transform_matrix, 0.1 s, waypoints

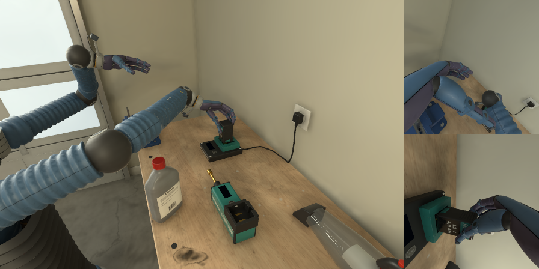R 1011 59 129, 29 -70 -65, 95 30 10, 55, tips 16 6 145, 23 77 143, 5 75 143, -10 75 138. L 700 240 390, 77 -52 -36, -52 -85 10, 116, tips 15 27 139, 23 -111 142, 6 -111 142, -11 -111 137. Camera 640 -741 636, 26 81 -53, 94 -34 -5
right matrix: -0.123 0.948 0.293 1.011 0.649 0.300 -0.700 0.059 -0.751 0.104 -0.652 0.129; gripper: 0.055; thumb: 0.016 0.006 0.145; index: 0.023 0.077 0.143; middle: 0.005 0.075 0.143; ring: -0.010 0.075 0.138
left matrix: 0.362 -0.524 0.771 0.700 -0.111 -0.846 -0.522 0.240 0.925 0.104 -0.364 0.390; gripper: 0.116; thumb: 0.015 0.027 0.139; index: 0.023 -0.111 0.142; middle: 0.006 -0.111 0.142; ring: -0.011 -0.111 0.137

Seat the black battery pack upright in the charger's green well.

right matrix: -0.121 0.948 0.293 1.011 0.649 0.299 -0.700 0.059 -0.751 0.105 -0.652 0.126; gripper: 0.040; thumb: 0.017 0.032 0.146; index: 0.022 0.055 0.137; middle: 0.005 0.065 0.141; ring: -0.010 0.068 0.136
left matrix: 0.361 -0.524 0.772 0.700 -0.111 -0.846 -0.522 0.240 0.926 0.103 -0.364 0.390
